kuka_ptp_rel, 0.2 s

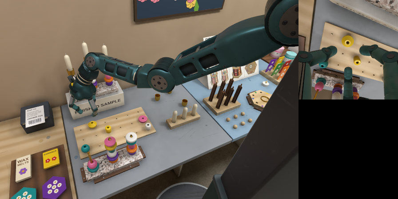R joints -61 42 50 28 -63 133, 314 520 123, 0 -1 -100, 21 -98 1, 52, tips 0 -34 152, 30 17 152, -30 17 152. Torso joints 778. Base. Camera -283 315 730, 73 -7 -68, -7 -100 3

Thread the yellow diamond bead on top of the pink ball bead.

PTP_REL {A1 0.02, A2 0.14, A3 0.41, A4 -0.12, A5 -0.51, A6 0.28}
GRIP(51.9)
SET_torso({t1 -16.6})
